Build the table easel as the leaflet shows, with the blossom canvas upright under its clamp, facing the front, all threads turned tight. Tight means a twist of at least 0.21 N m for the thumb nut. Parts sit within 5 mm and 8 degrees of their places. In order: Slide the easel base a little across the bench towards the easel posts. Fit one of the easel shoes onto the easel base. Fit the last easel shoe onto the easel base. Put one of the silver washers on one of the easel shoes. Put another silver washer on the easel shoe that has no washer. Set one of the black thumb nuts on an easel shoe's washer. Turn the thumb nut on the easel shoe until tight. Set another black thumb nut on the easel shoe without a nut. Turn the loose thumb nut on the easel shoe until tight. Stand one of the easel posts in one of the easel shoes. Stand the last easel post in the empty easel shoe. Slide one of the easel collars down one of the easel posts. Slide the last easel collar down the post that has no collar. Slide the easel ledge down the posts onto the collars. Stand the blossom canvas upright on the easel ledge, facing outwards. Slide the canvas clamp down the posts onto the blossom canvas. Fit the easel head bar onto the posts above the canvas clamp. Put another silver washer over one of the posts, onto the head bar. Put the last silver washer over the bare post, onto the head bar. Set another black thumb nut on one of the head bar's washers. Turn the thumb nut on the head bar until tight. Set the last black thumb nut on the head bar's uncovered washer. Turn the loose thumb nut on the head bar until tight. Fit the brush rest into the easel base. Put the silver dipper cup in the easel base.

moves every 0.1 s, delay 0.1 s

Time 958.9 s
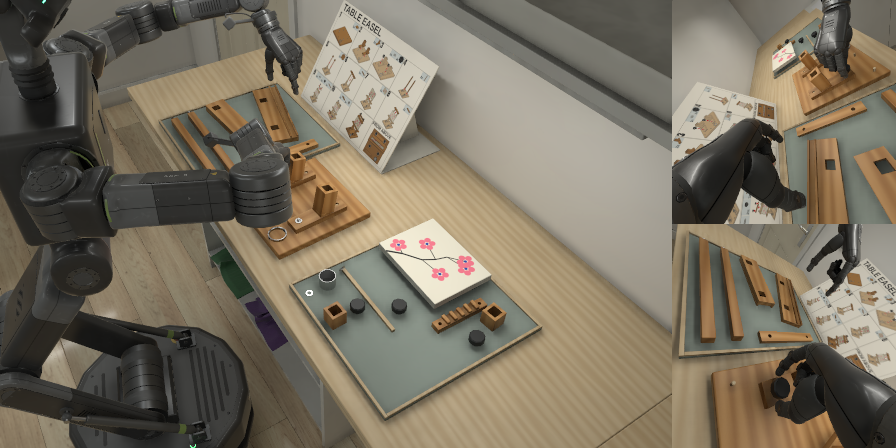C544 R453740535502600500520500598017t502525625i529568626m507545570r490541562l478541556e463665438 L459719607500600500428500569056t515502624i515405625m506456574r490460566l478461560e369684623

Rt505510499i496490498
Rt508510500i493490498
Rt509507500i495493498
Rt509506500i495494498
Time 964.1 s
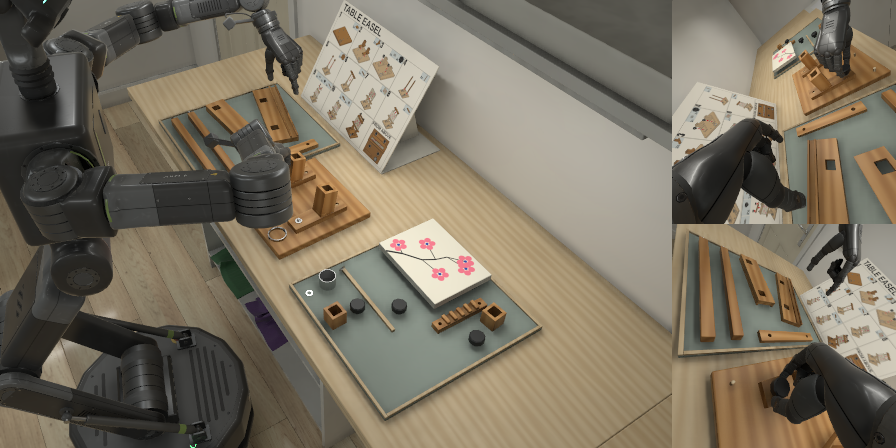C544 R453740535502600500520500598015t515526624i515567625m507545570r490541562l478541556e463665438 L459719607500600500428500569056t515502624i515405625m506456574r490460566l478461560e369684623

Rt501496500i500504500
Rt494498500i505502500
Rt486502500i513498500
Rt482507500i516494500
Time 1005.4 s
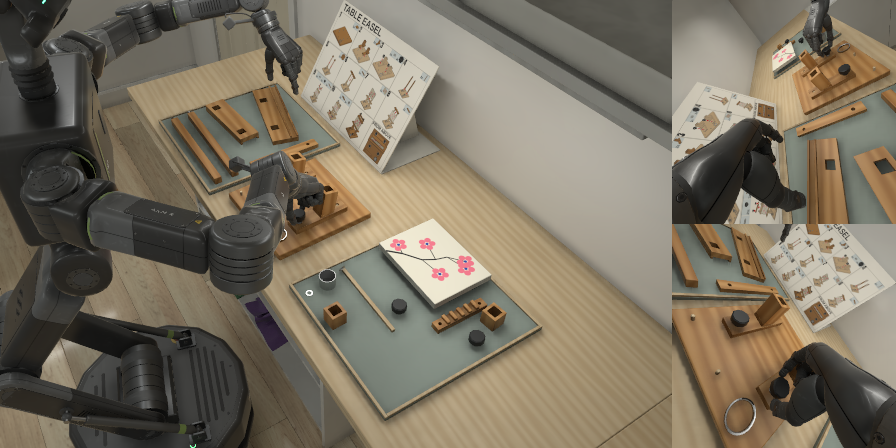C544 R473739505501600498546501589021t511522624i522571625m506545570r490541563l479540556e458669408 L459719607500600500428500569056t515502624i515405625m506456574r490460566l478461560e369684623

Rt490509500i508491500
Rt500510499i500491499
Rt507510499i495490498
Rt508510499i494490498
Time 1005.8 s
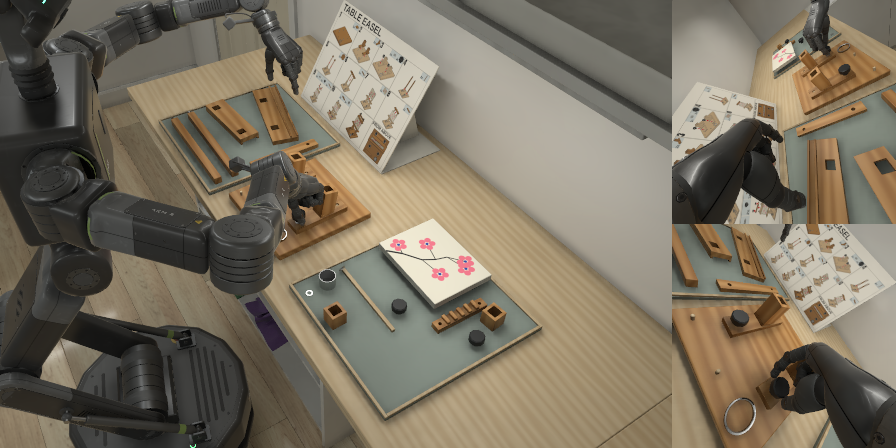C544 R473740505501600498546501589005t498532624i532560625m506545570r490541563l479540556e458669408 L459719607500600500428500569056t515502624i515405625m506456574r490460566l478461560e369684623

Rt509506500i495493498
Rt510505500i495494498
Rt511505499i494495497
Rt512505499i492495497
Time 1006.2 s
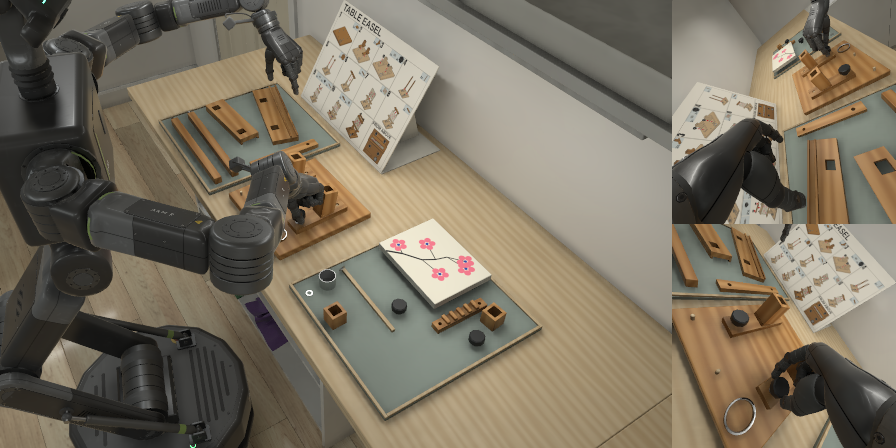C544 R473740505501600498546501589007t501531624i530561625m506545570r490541563l479540556e458669408 L459719607500600500428500569056t515502624i515405625m506456574r490460566l478461560e369684623

Rt513506498i491494497
Rt513507498i491493497
Rt512509497i493492497
Rt511510497i495491497
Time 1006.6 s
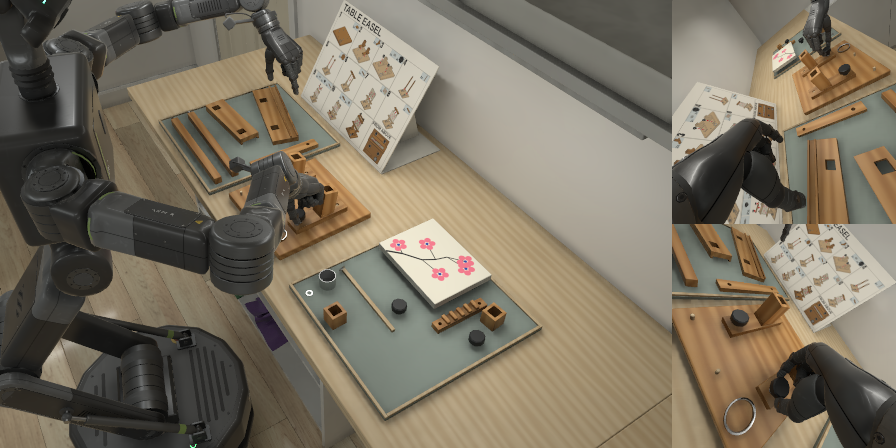C544 R473740505501600498546501589015t510526625i520566625m506545570r490541563l479540556e458669408 L459719607500600500428500569056t515502624i515405625m506456574r490460566l478461560e369684623

hold
Rt504499500i497502500
Rt502496500i498505500
Rt500496500i500504500
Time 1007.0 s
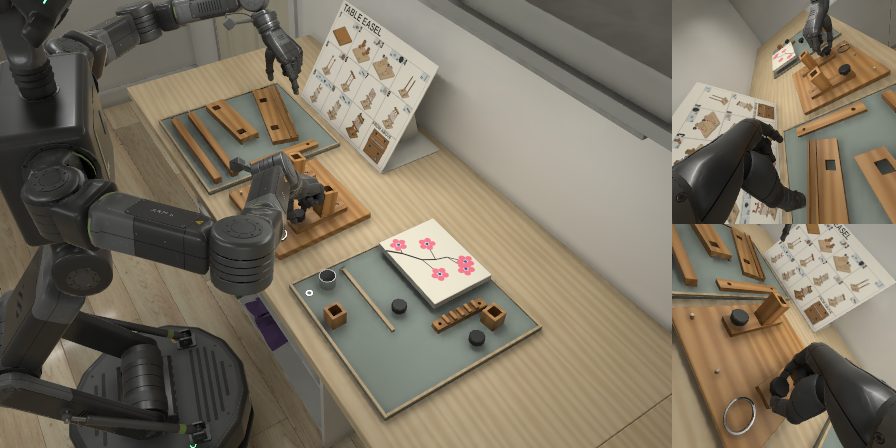C544 R473740505501600498546501589016t516525624i515567625m506545570r490541563l479540556e458669408 L460719607500600500428500569056t515502624i515405625m506456574r490460566l478461560e369684623

Rt493498500i507502500
Rt486502500i514497500
Rt483507500i517493500
Rt487509500i511492500
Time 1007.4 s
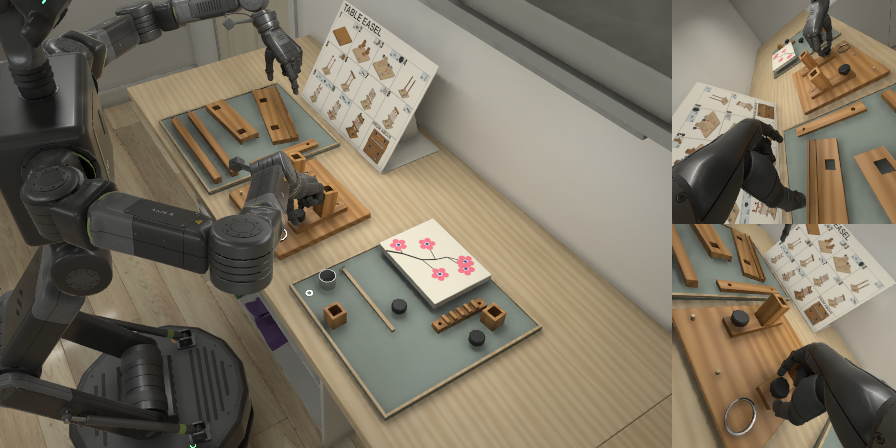C544 R473739505501600498546501589020t506523624i526569625m506545570r490541563l479540556e458669408 L459719607500600500428500569056t515502624i515405625m506456574r490460566l478461560e369684623

Rt496510499i504491499
Rt504511499i496490498
Rt508510499i494490498
Rt509506500
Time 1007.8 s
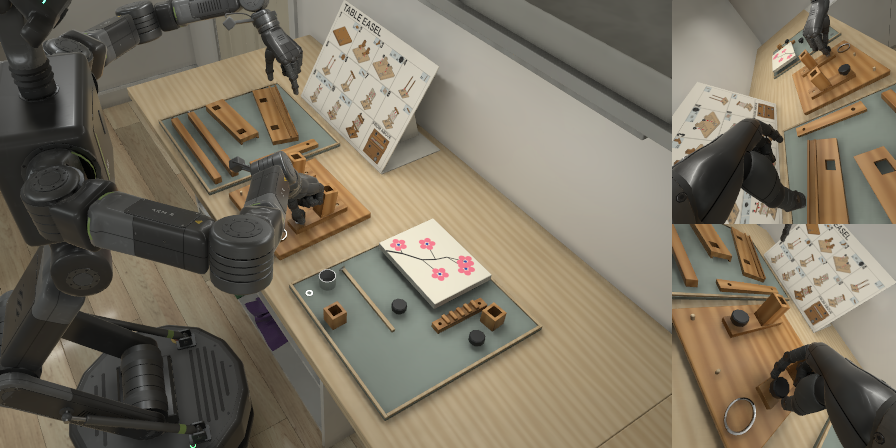C544 R473740505501600498546501589005t499533624i532560625m506545570r490541563l479540556e458669408 L459719607500600500428500569056t515502624i515405625m506456574r490460566l478461560e369684623

Rt510505500i495494498
Rt510505500i494494498
Rt511505499i493495497
Rt512506498i492495497
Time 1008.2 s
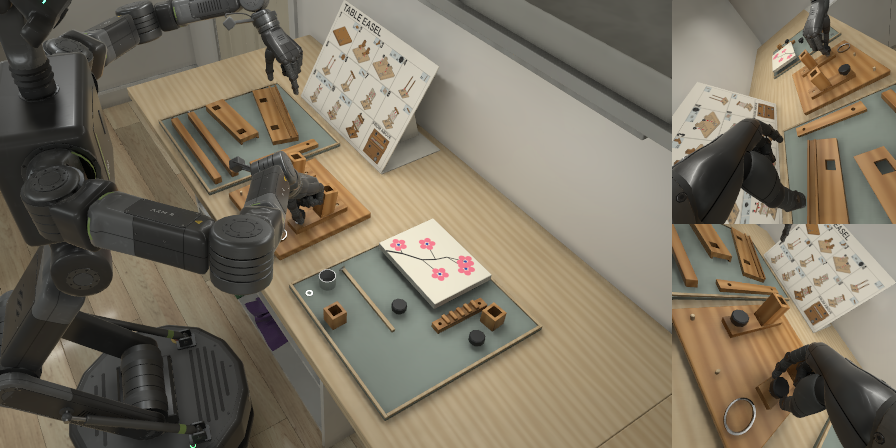C544 R473739505501600498546501589008t501530624i529562625m506545570r490541563l479540556e458669408 L459719607500600500428500569056t515502624i515405625m506456574r490460566l478461560e369684623

Rt513507498i491494497
Rt513508498i492493498
Rt512509498i494491498
Ri496491497
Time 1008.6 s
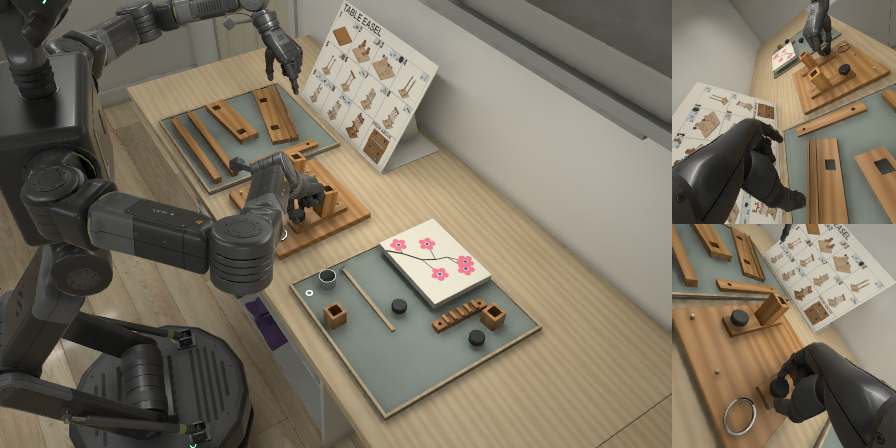C544 R473740505501600498546501589015t511526625i519566625m506545570r490541563l479540556e458669408 L459719607500600500428500569056t515502624i515405625m506456574r490460566l478461560e369684623

R499499499t505500499i497501499
Rt503497499i498504499
Rt502496499i499504500
R499499499t496497500i504503500
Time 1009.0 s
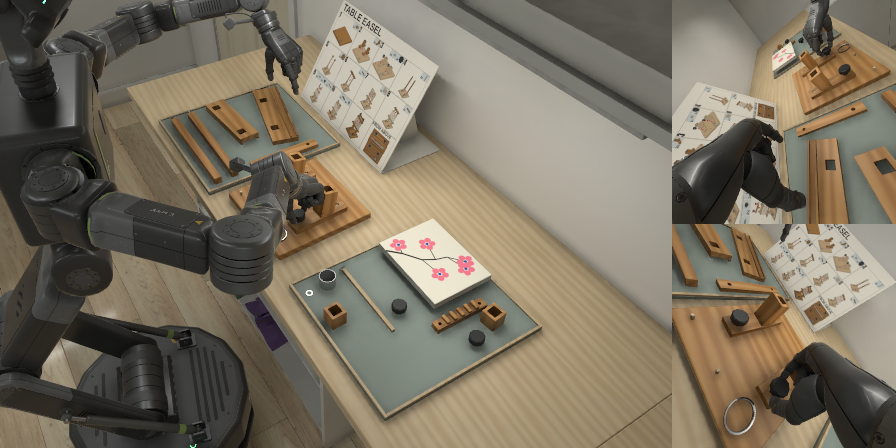C544 R473740505501600498546501589019t517523624i515569625m506545570r490541563l479540556e458669408 L459719607500600500428500569056t515502624i515405625m506456574r490460566l478461560e369684623

Rt488500500i512499500
Rt483505500i517494500
Rt484509500i514492500
Rt492509500i506492500
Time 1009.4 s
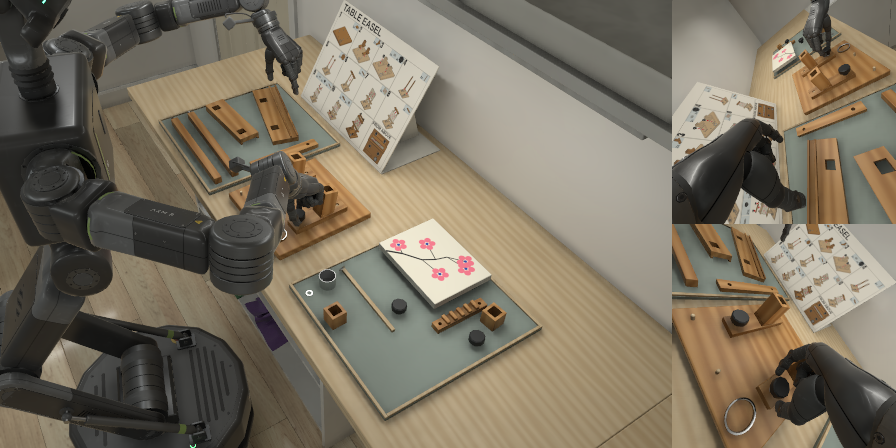C544 R473740505501600498546501589017t503524624i530567625m506545570r490541563l479540556e458669408 L459719607500600500428500569056t515502624i515405625m506456574r490460566l478461560e369684623

Rt501510500i499491499
Rt508511499i495490498
Rt510507500i495492498
Ri495494498
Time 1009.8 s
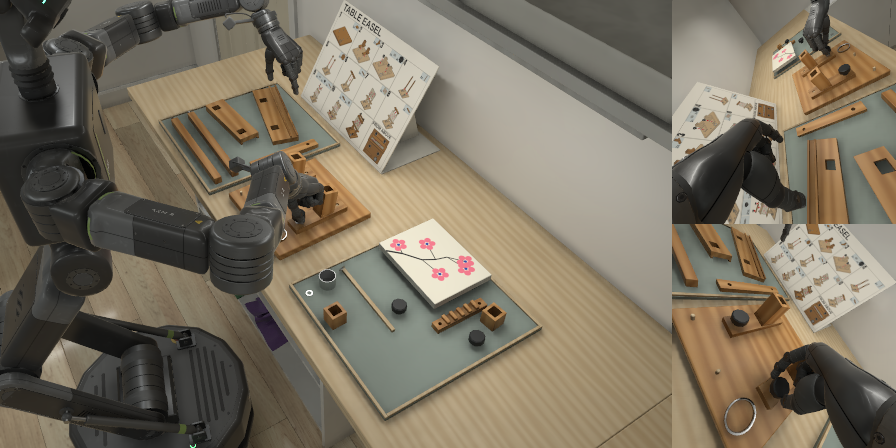C544 R473740505501600498546501589003t501535624i532559625m506545570r490541563l479540556e458669408 L459719607500600500428500569056t515502624i515405625m506456574r490460566l478461560e369684623

Rt508503500i494494498
Rt509503499i493495498
Rt511504498i492495497
Rt512505498i492494497
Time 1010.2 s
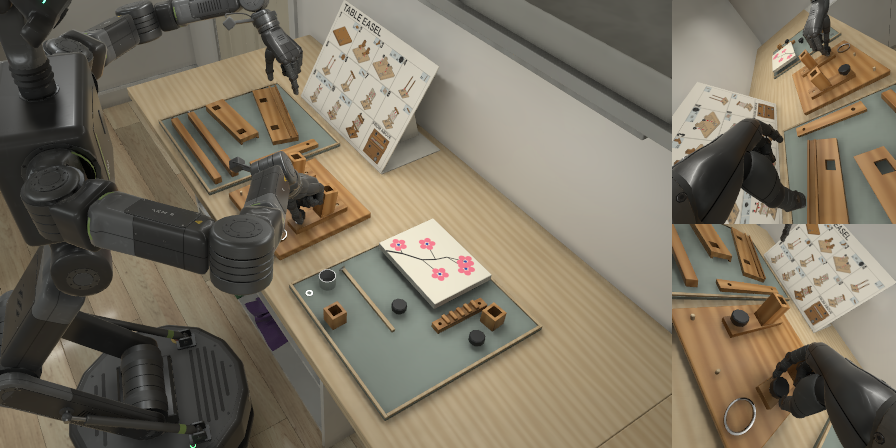C544 R473740505501600498546501589009t503530624i528563625m506545570r490541563l479540556e458669408 L459719607500600500428500569056t515502624i515405625m506456574r490460566l478461560e369684623

Rt512507498i492493497
Rt512509498i493492498
Rt510510498
Rt506500500i496500500
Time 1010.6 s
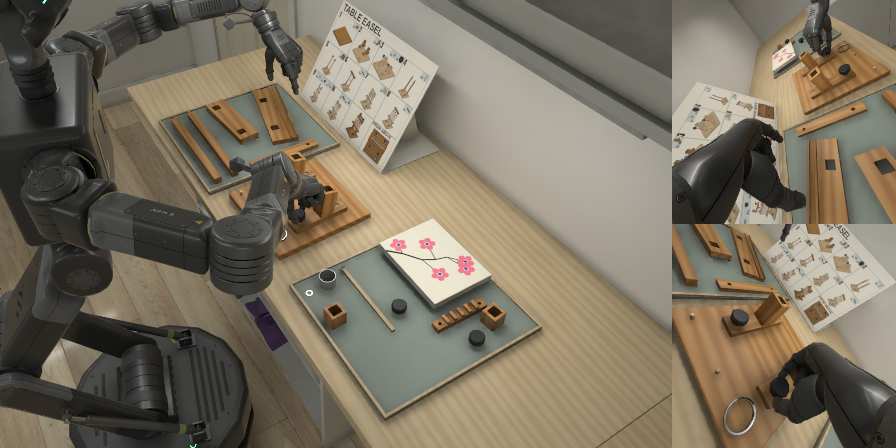C544 R473740505501600498546501589015t513526625i518567625m506545570r490541563l479540556e458669408 L459719607500600500428500569056t515502624i515405625m506456574r490460566l478461560e369684623

Rt504498500i498502500
Rt502495499i498504499
Rt499496499i501503499
Rt491499500i508501500
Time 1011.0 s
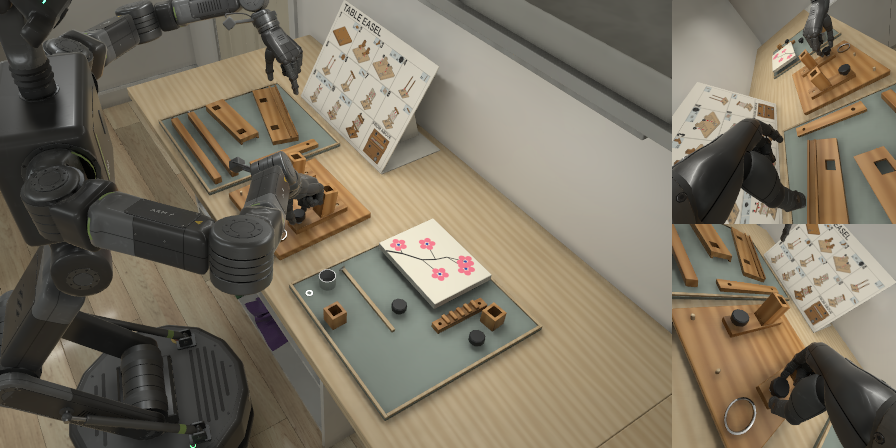C544 R473740505501600498546501589020t517522624i515570625m506545570r490541563l479540556e458669408 L459719607500600500428500569056t515502624i515405625m506456574r490460566l478461560e369684623

Rt484504500i515497500
Rt483508500i517492500
Rt489509500i510492500
Rt498510500i502491499
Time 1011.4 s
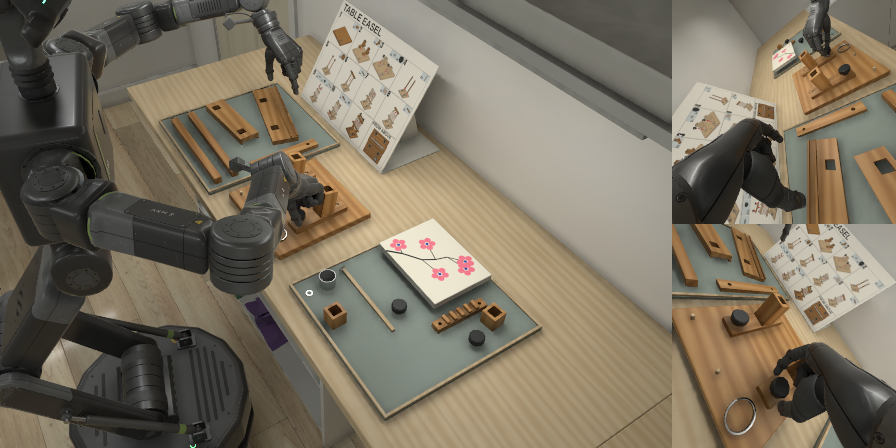C544 R473740505501600498546501589014t500526624i532566625m506545570r490541563l479540556e458669408 L459719607500600500428500569056t515502624i515405625m506456574r490460566l478461560e369684623

Rt505511499i495490498
Rt508510499i494490498
Rt509505500i495493499
Ri495494498
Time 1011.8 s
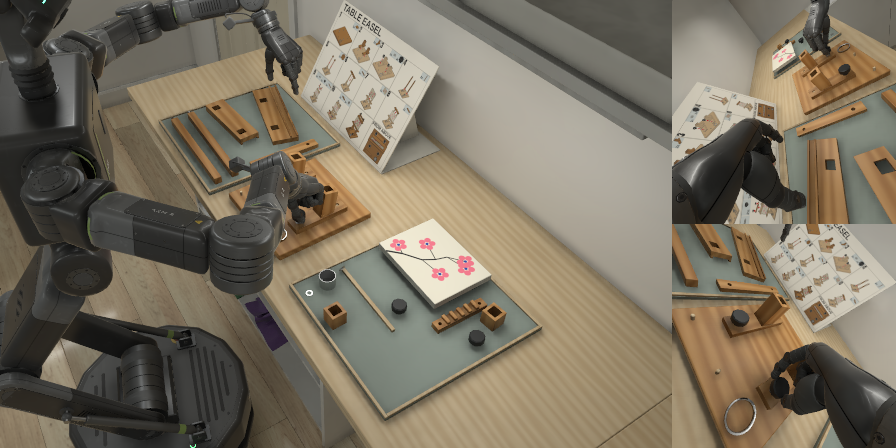C544 R473740505501600498546501589003t500535624i531559625m506545570r490541563l479540556e458669408 L459719607500600500428500569056t515502624i515405625m506456574r490460566l478461560e369684623

Rt510503500i494495498
Rt510504499i492495497
Rt512505498i492495497
Rt512506498i492494497
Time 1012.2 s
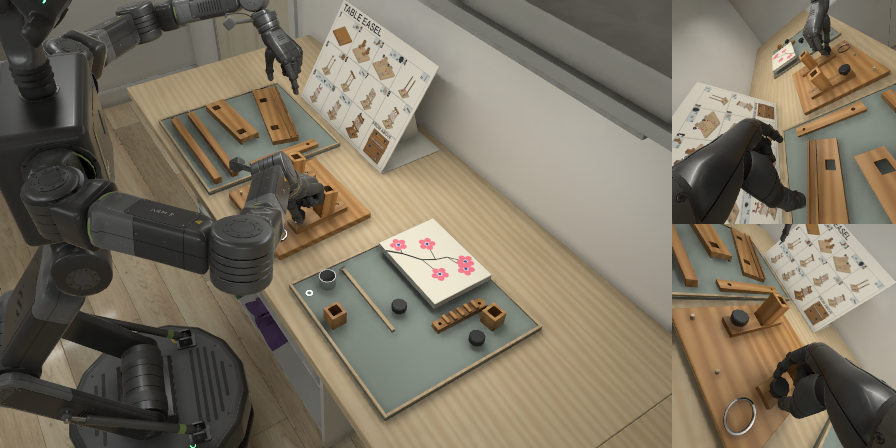C544 R473740505501600498546501589010t504529625i526564625m506545570r490541563l479540556e458669408 L459719607500600500428500569056t515502624i515405625m506456574r490460566l478461560e369684623

Rt512508497i493492497
Rt511509497i494491497
Rt509510497
Rt504499500i497501500
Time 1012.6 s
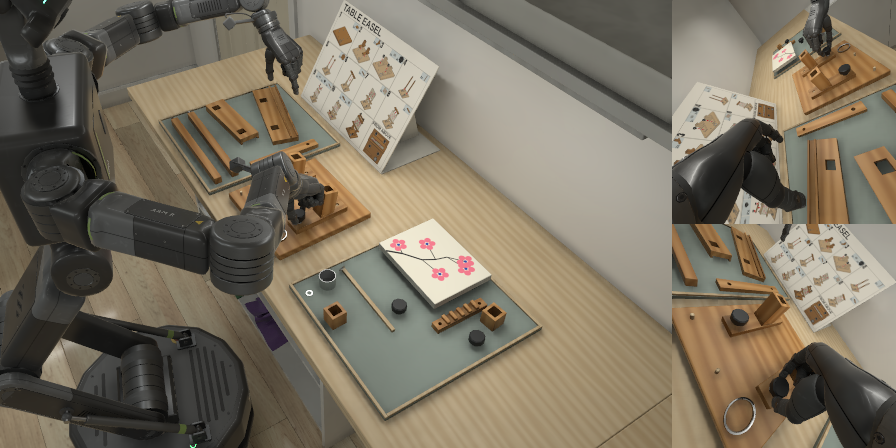C544 R473740505501600498546501589015t514526624i517567625m506545570r490541563l479540556e458669408 L459719607500600500428500569056t515502624i515405625m506456574r490460566l478461560e369684623

Rt502496500i498504500
Rt501496500i499504500
Rt495497500i505503500
Rt487502500i513499500
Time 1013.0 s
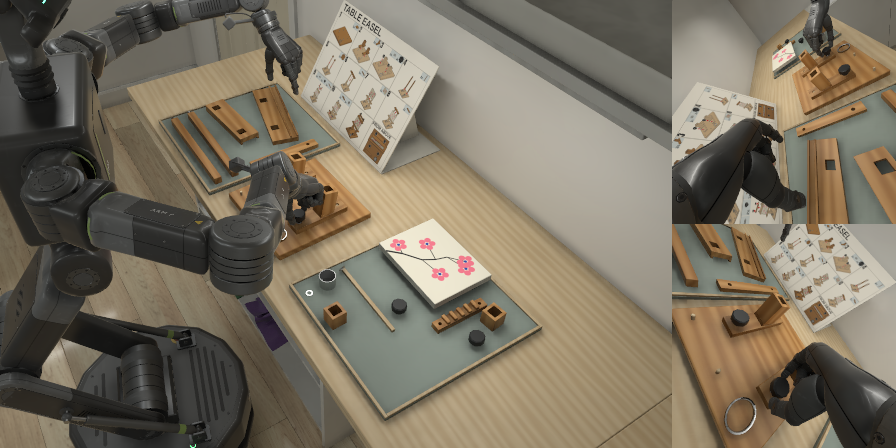C544 R473740505501600498546501589021t517522624i515571625m506545570r490541563l479540556e458669408 L459719607500600500428500569056t515502624i515405625m506456574r490460566l478461560e369684623

Rt482507500i517494500
Rt485509500i513492500
Rt494509500i505491500
Rt504510500i498490499
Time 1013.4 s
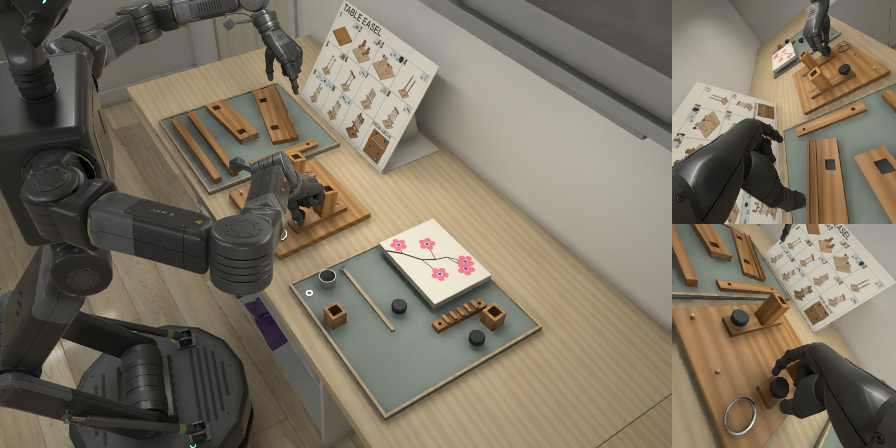C544 R473740505501600498546501589012t497528625i533565625m506545570r490541563l479540556e458669408 L459719607500600500428500569056t515502624i515405625m506456574r490460566l478461560e369684623

Rt508511499i494489498
Rt509507500
Rt508504500i495494498
Rt508503499i494495497
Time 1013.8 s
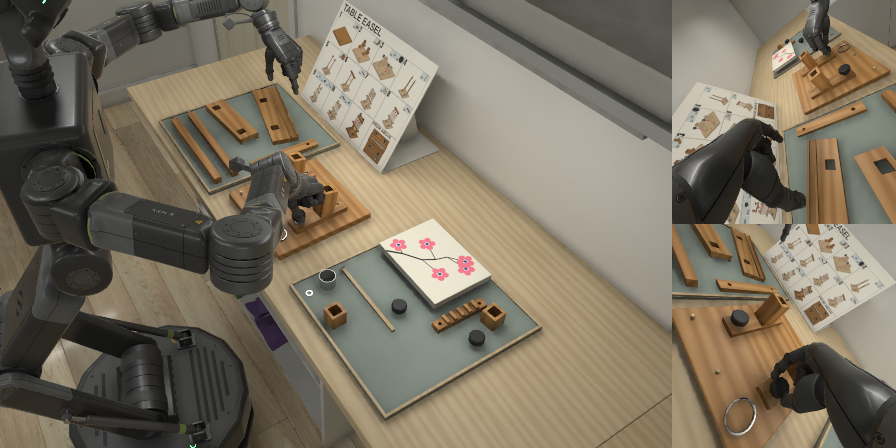C544 R473740505501600498546501589003t501534624i531559625m506545570r490541563l479540556e458669408 L459719607500600500428500569056t515502624i515405625m506456574r490460566l478461560e369684623

Rt510503499i493495497
Rt511504498i492495497
Rt512505498i492494497
Rt512506497i492493497
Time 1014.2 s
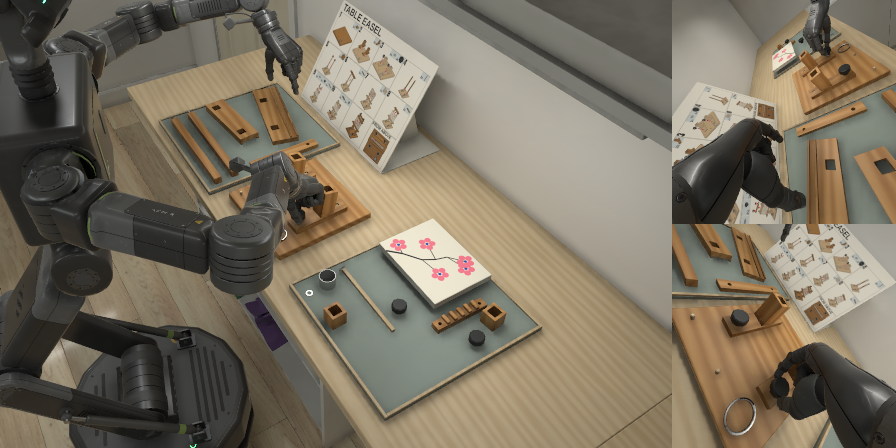C544 R473740505501600498546501589011t506529624i525564625m506545570r490541563l479540556e458669408 L459719607500600500428500569056t515502624i515405625m506456574r490460566l478461560e369684623

Rt511508497i493492497
Rt509509498i495491498
Rt504499500i496500500
Rt502497500i498503500
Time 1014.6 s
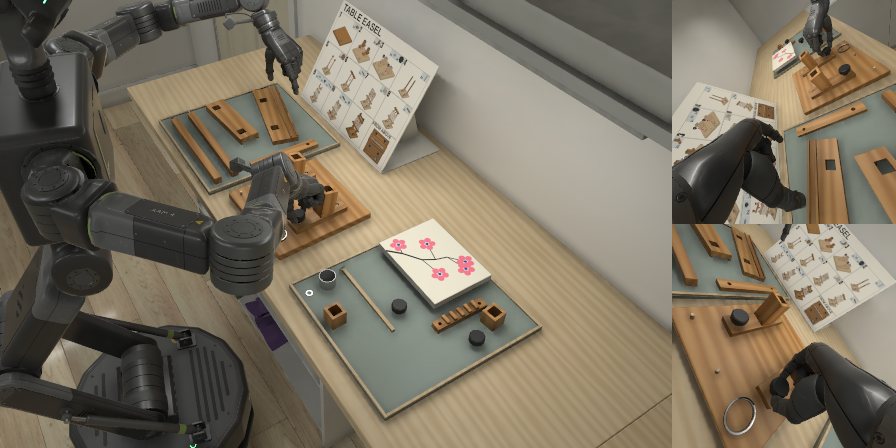C544 R473740505501600498546501589015t516526624i515567625m506545570r490541563l479540556e458669408 L459719607500600500428500569056t515502624i515405625m506456574r490460566l478461560e369684623

Rt502496500i499504500
Rt498497500i503503500
Rt490499500i510500500
Rt483504500i516495500
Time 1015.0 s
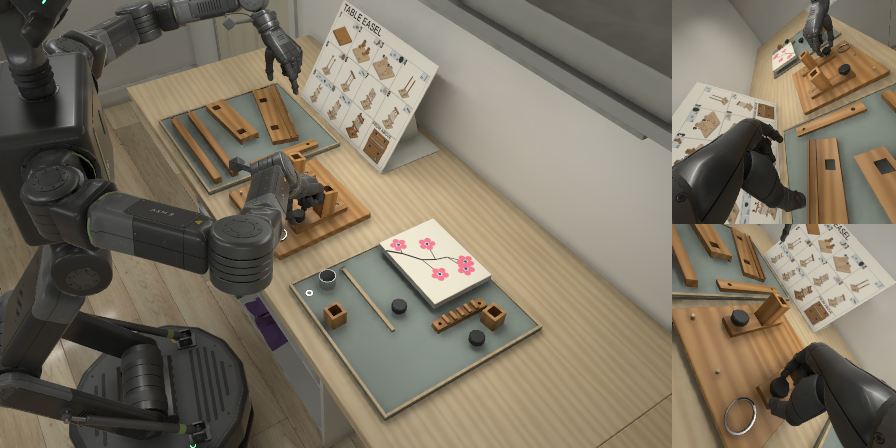C544 R473740505501600498546501589021t516522624i516571625m506545570r490541563l479540556e458669408 L459719607500600500428500569056t515502624i515405625m506456574r490460566l478461560e369684623

Rt483508500i516492500
Rt490509500i508492500
Rt500510500i501491499
Rt507511499i495490498
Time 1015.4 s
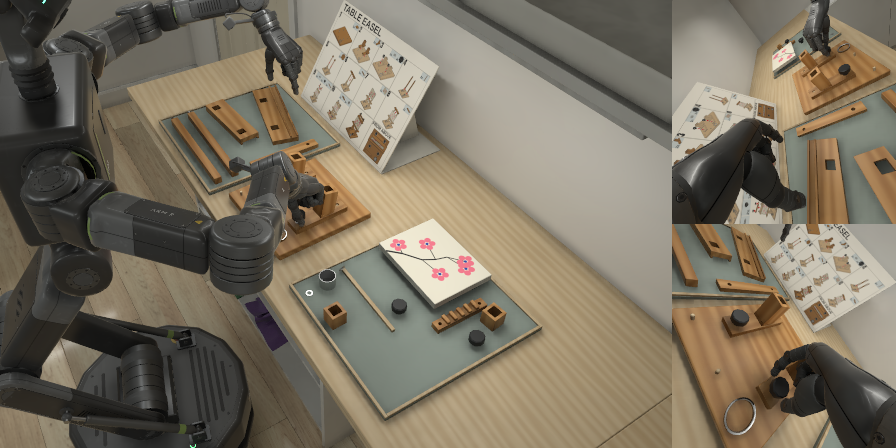C544 R473740505501600498546501589010t497529625i533563625m506545570r490541563l479540556e458669408 L459719607500600500428500569056t515502624i515405625m506456574r490460566l478461560e369684623

Rt509510499i494490497
Rt508504500i495493498
Rt508503500i494494498
Rt509503499i493495497
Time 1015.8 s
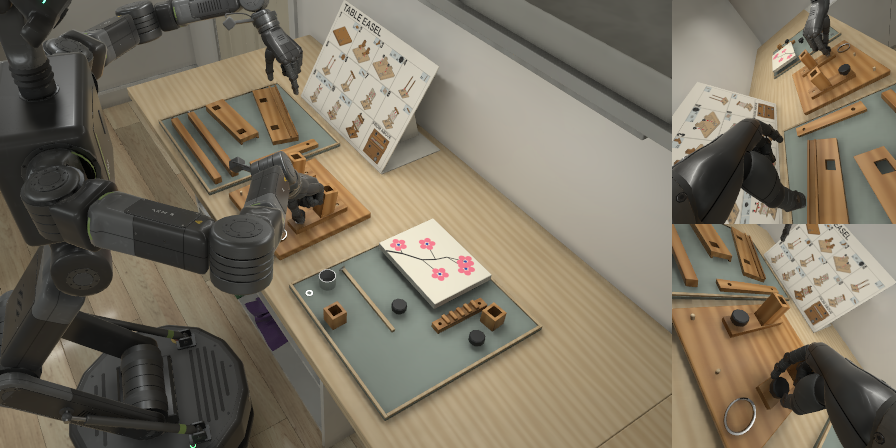C544 R473740505501600498546501589004t501534624i531560625m506545570r490541563l479540556e458669408 L459719607500600500428500569056t515502624i515405625m506456574r490460566l478461560e369684623

Rt510504498i492495497
Rt512505498i492495497
Rt512506498i492494497
Rt512508498i493492498
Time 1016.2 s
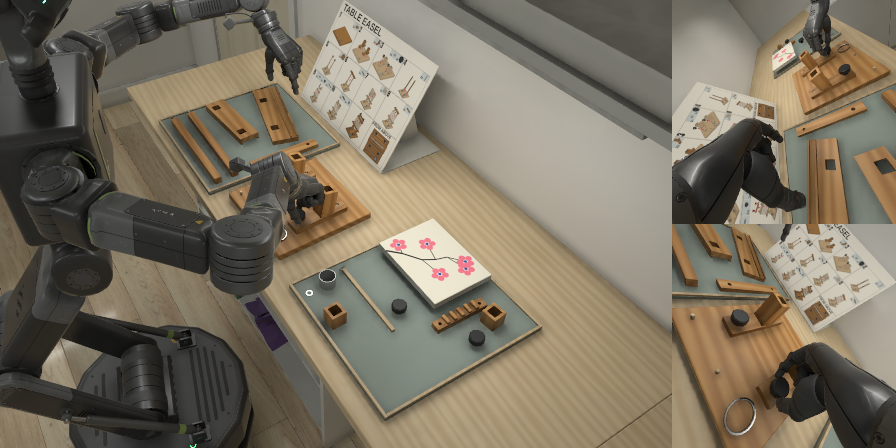C544 R473740505501600498546501589013t507528624i523565625m506545570r490541563l479540556e458669408 L459719607500600500428500569056t515502624i515405625m506456574r490460566l478461560e369684623

R499499499t510509498i494491498
hold
Rt504498500i498502500
Rt502495499i499504499
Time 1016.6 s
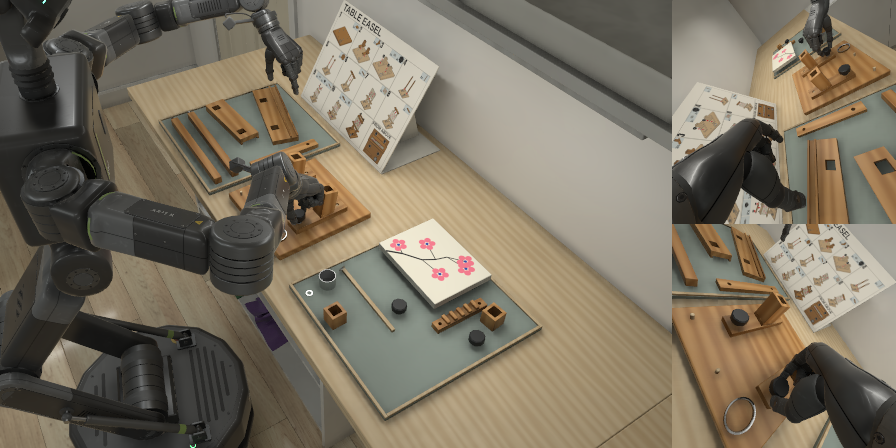C544 R473740505501600498546501589015t516526625i515567625m506545570r490541563l479540556e458669408 L459719607500600500428500569056t515502624i515405625m506456574r490460566l478461560e369684623

Rt500496499i501504499
Rt493498500i507502500
Rt485503500i514498500
Rt482507500i516493500
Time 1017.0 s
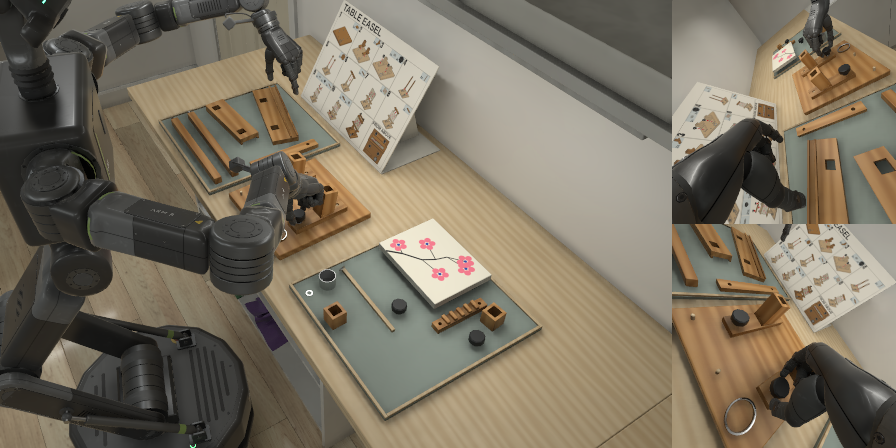C544 R473740505501600498546501589022t513521624i520571625m506545570r490541563l479540556e458669408 L459719607500600500428500569056t515502624i515405625m506456574r490460566l478461560e369684623

Rt487509500i511492500
Rt496509500i503491500
Rt505510500i497490499
Rt508511499i494489498
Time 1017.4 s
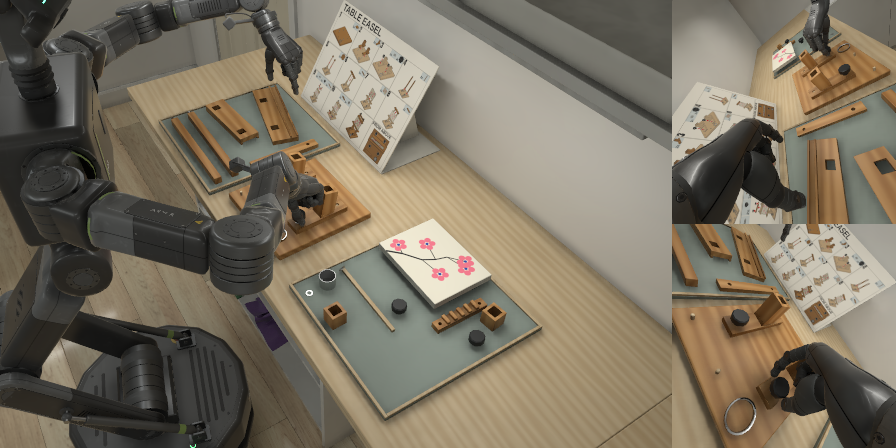C544 R473740505501600498546501589007t498531624i533561625m506545570r490541563l479540556e458669408 L459719607500600500428500569056t515502624i515405625m506456574r490460566l478461560e369684623

Rt509506500i495493498
Ri495494498
Rt509504499i494495497
Rt511505498i493495497
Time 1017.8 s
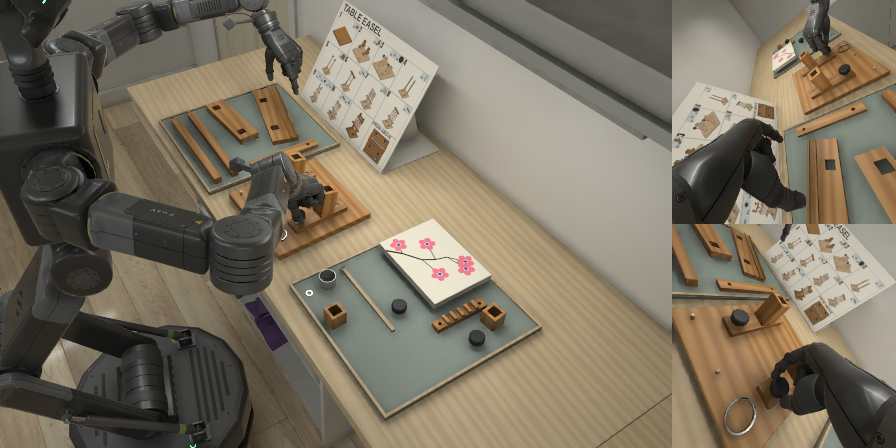C544 R473740505501600498546501589006t501532625i531560625m506545570r490541563l479540556e458669408 L459719607500600500428500569056t515502624i515405625m506456574r490460566l478461560e369684623

Rt512505498i492495497
Rt512506498i491494497
Rt512508498i492493498
Rt511509497i493491497
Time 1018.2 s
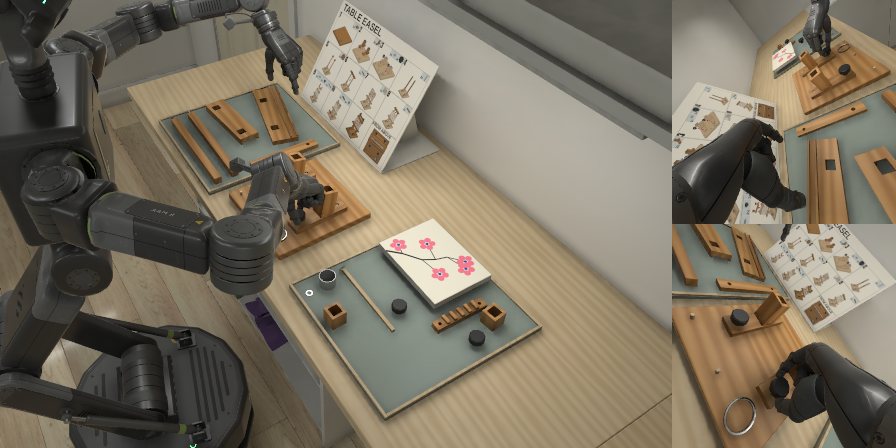C544 R473740505501600498546501589013t508527624i523565625m506545570r490541563l479540556e458669408 L459719607500600500428500569056t515502624i515405625m506456574r490460566l478461560e369684623

Rt509510497
Rt504500500i497501500
Rt503497500i499504500
Rt501496500i499505500
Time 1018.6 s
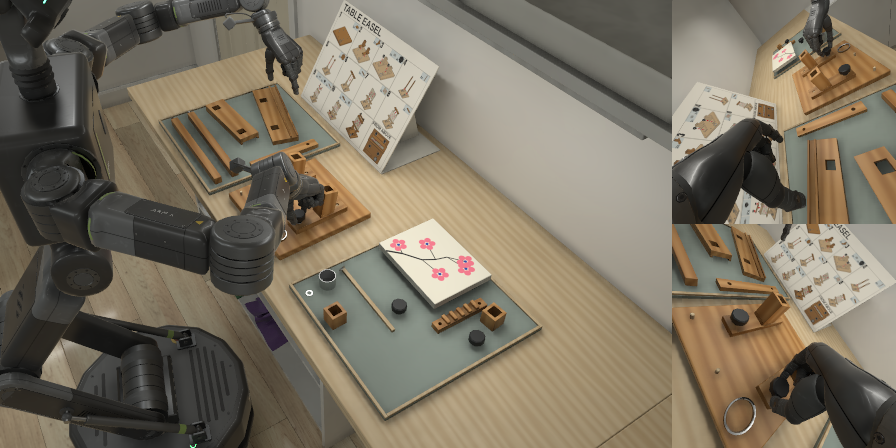C544 R473740505501600498546501589017t516524624i515568625m506545570r490541563l479540556e458669408 L459719607500600500428500569056t515502624i515405625m506456574r490460566l478461560e369684623

Rt496497500i504503500
Rt488500500i511499500
Rt483506500i517494500
Rt484509500i514492500
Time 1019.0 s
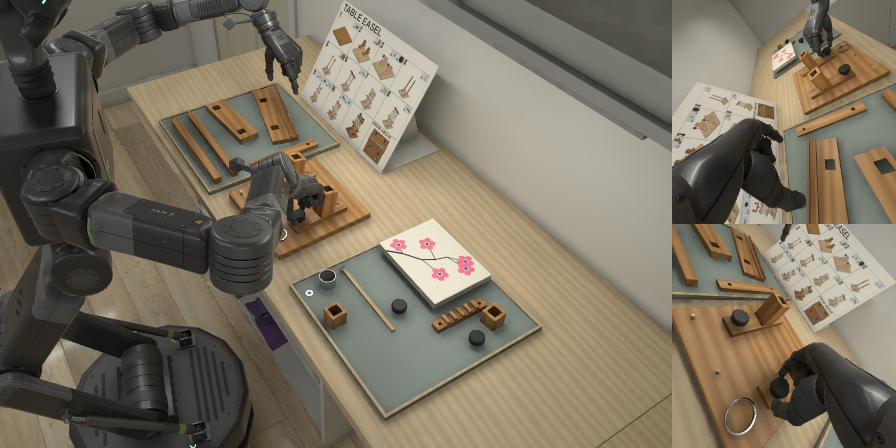C544 R473740505501600498546501589021t509522624i523570625m506545570r490541563l479540556e458669408 L459719607500600500428500569056t515502624i515405625m506456574r490460566l478461560e369684623

Rt492509500i507492500
Rt502510499i499491498
Rt508511499i495489498
Rt509507500i494492498
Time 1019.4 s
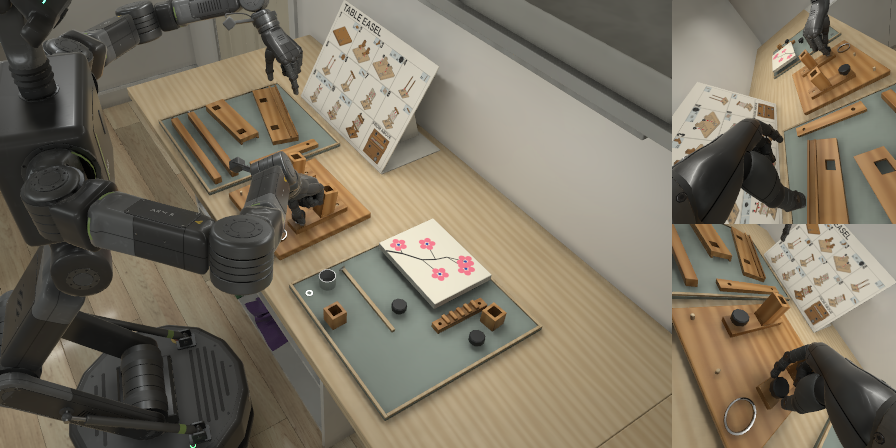C544 R473740505501600498546501589005t499532624i532560625m506545570r490541563l479540556e458669408 L459719607500600500428500569056t515502624i515405625m506456574r490460566l478461560e369684623

Rt508505500
Rt509504500i494494498
Rt510505499i493495498
Rt511505498i493495497
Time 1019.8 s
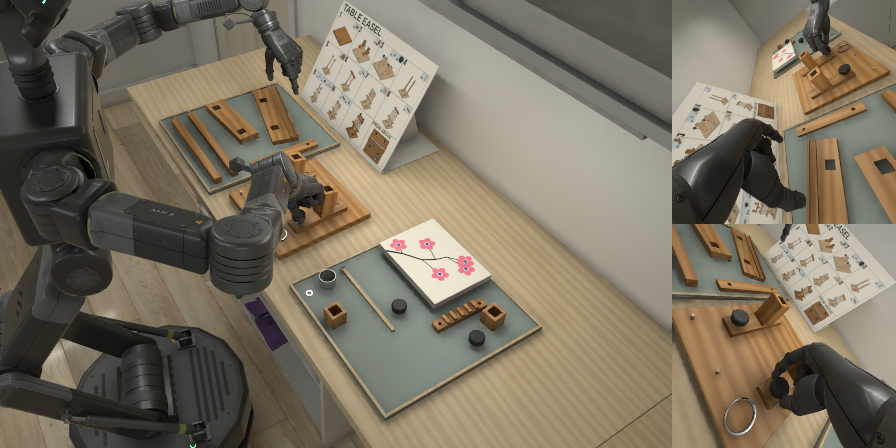C544 R473740505501600498546501589007t502531625i529561625m506545570r490541563l479540556e458669408 L459719607500600500428500569056t515502624i515405625m506456574r490460566l478461560e369684623

Rt512506498i492494497
Rt512507497i492493497
Rt512509497i493492497
Rt510510497i495491497
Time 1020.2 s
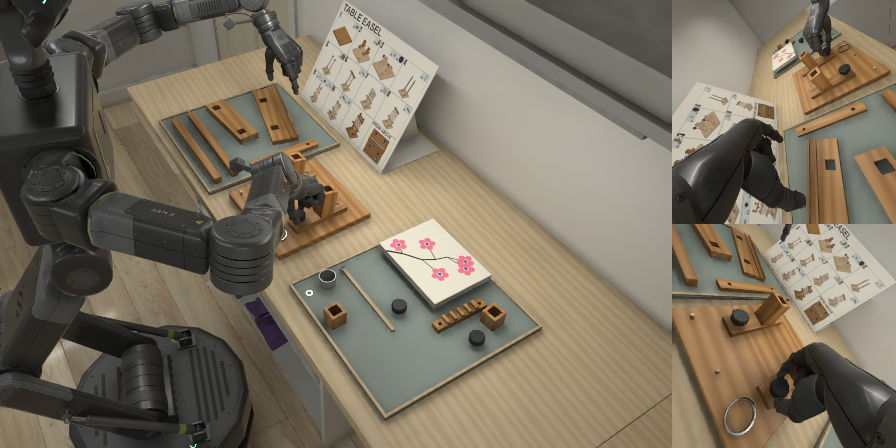C544 R473740505501600498546501589014t509526625i521566625m506545570r490541563l479540556e458669408 L459719607500600500428500569056t515502624i515405625m506456574r490460566l478461560e369684623

Rt505500500i496501500
Rt503498500i498503500
Rt502496500i499505500
R499499499t499497500i501503500
